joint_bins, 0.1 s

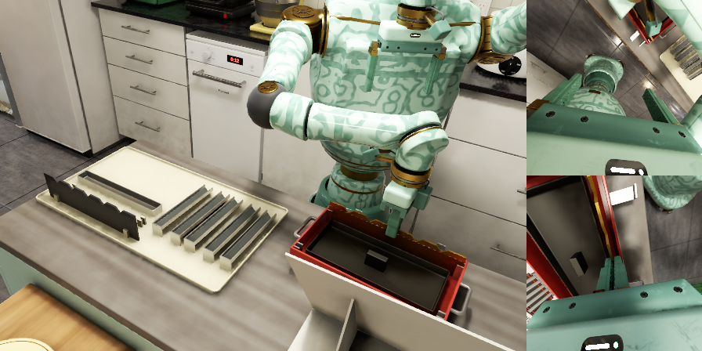R joints 86 19 -81 89 114 -116 51, 515 -62 74, 1 -1 -100, -83 56 -1, 4. L joints 134 3 -89 98 -90 106 -119, 344 -59 307, 0 0 -100, 0 -100 0, 110. Torso joints 278. Base. Camera 1143 -341 617, -83 2 -56, -1 100 4

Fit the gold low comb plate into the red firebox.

129 127 127 127 129 127 129 0 128 128 128 128 128 128 128 255 128 128 128 128
